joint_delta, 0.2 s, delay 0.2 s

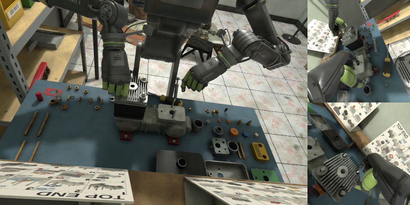R joints 66 57 -73 123 47 -69 48, 468 -186 205, 4 -5 -100, 95 32 2, 13, tips 17 27 106, 17 67 108, 6 44 73, -10 41 63, -21 39 57. L joints 40 40 -46 124 67 -77 -8, 371 73 182, 0 0 -100, -31 95 0, 39, tips 15 -10 124, 15 -84 125, 7 -43 74, -10 -40 66, -21 -39 60. Torso joints 458. Base. Camera 892 -154 662, -66 13 -74, -1 98 18

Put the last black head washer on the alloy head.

R529499519507540470490499t500500500i500500500m500500501r500500502l500500502 Lt500501501i500500500m500500499r500500499l500500500 B500500500
